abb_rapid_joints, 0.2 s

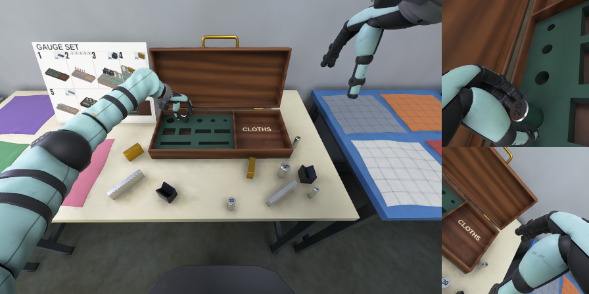R joints 121 85 -72 124 -118 105 -145, 423 -199 367, 0 0 -100, 100 0 0, 81, tips 13 -10 103, 18 89 104, 3 90 105. L joints 74 33 -47 47 101 -68 -8, 684 144 57, -3 -4 -100, -71 70 0, 36, tips 12 -14 105, 18 -64 106, 3 -62 106. Torso joints 237. Base. Head 0 43. Camera 145 -1 517, 63 0 -77, 0 -100 0
T_ROB_R: MoveAbsJ [120.7,85.0,-71.9,124.1,-118.5,104.6,-145.2], vmax, fine, tool0;
T_ROB_R: g_MoveTo 80.6;
T_ROB_R: Set_thumb [12.6,-10.3,103.3];
T_ROB_R: Set_index [17.8,89.0,104.3];
T_ROB_R: Set_middle [3.4,89.6,105.3];
T_ROB_L: MoveAbsJ [73.6,32.8,-46.8,46.5,100.9,-67.8,-7.8], vmax, fine, tool0;
T_ROB_L: g_MoveTo 35.7;
T_ROB_L: Set_thumb [12.1,-14.3,104.5];
T_ROB_L: Set_index [17.6,-63.7,106.0];
T_ROB_L: Set_middle [2.9,-61.6,105.6];
Set_torso [237.3];
Set_base [0.0,0.0,0.0];
Set_head [-0.1,43.0];

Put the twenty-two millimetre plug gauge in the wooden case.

T_ROB_L: g_MoveTo 39.7;
T_ROB_L: Set_thumb [12.2,-12.7,104.5];
T_ROB_L: Set_index [17.7,-66.0,104.9];
T_ROB_L: Set_middle [2.9,-65.5,105.6];
Set_base [0.0,0.1,0.0];
